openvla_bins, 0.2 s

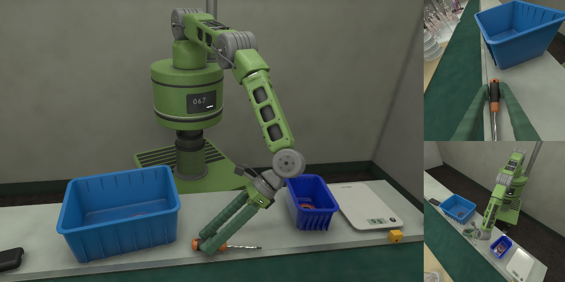R -10 286 777, -66 71 24, -9 -39 92, 31. Camera 1407, 1 -88 -48

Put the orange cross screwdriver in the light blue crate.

128 128 128 128 128 128 38
